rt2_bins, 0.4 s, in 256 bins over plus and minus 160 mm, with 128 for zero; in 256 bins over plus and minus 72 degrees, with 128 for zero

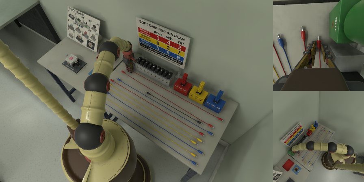R 556 547 862, 0 0 -100, 95 31 0, 21. Base. Camera 109 -364 2135, 24 47 -85, 81 -57 -9

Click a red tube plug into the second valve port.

0 128 128 128 128 128 128 255 128 128 128
